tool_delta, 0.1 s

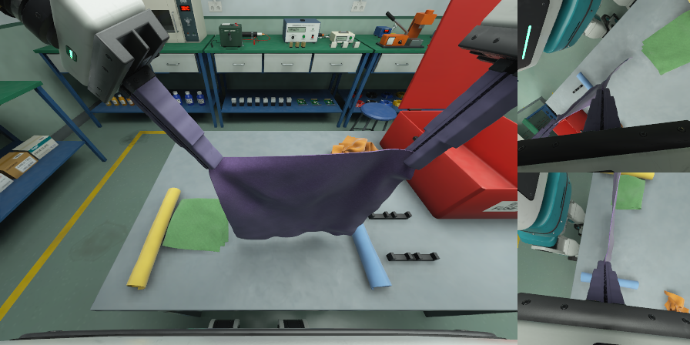R 220 166 178, -35 93 -8, -3 7 100, 2. L -70 167 178, 50 86 -9, -72 47 51, 2. Base. Head 0 48. Camera 1299, 0 74 67, 100 0 0

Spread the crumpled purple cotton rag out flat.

R497484510503500500499 L517497510500502499498
